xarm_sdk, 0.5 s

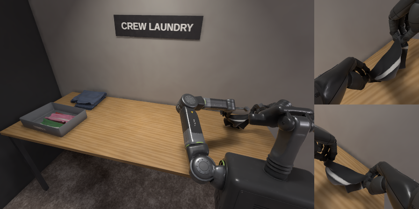R 684 -113 158, 18 17 -97, 95 21 22, 0, tips 15 48 120, 19 57 125, 4 55 124, -13 51 122, -28 54 109. L 668 47 131, 22 -11 -97, -97 7 -23, 0, tips 15 -51 119, 25 -56 125, 3 -56 125, -12 -51 122, -28 -53 109. Base. Camera -339 292 733, 83 25 -50, 30 -95 2
right.set_servo_cartesian([684.0, -113.4, 158.2, 167.3, -7.3, 104.0])
right.set_gripper_position(0)
right.move_thumb(14.7, 48.2, 120.5)
right.move_index(19.0, 57.3, 124.9)
right.move_middle(3.9, 55.1, 124.0)
right.move_ring(-12.5, 51.4, 121.9)
right.move_little(-27.7, 53.7, 109.2)
left.set_servo_cartesian([668.2, 47.1, 130.7, -166.8, -5.5, -95.2])
left.set_gripper_position(0)
left.move_thumb(15.0, -51.2, 119.0)
left.move_index(25.4, -55.5, 125.0)
left.move_middle(3.4, -55.7, 124.5)
left.move_ring(-12.5, -51.0, 121.9)
left.move_little(-27.8, -52.6, 109.3)
base.move(0.0, 0.0, 0.0)

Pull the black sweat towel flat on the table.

right.set_servo_cartesian([664.0, -109.7, 188.3, 165.4, -6.1, 102.7])
right.move_thumb(18.9, 70.1, 108.2)
right.move_index(19.6, 38.3, 116.8)
right.move_middle(4.5, 48.8, 121.0)
right.move_ring(-12.6, 51.3, 121.9)
right.move_little(-27.6, 53.6, 109.3)
left.set_servo_cartesian([657.2, 54.8, 181.5, -165.5, -5.0, -98.4])
left.move_thumb(18.9, -69.1, 108.2)
left.move_index(20.0, -37.9, 117.1)
left.move_middle(4.3, -47.4, 121.1)
left.move_ring(-12.5, -51.6, 121.9)
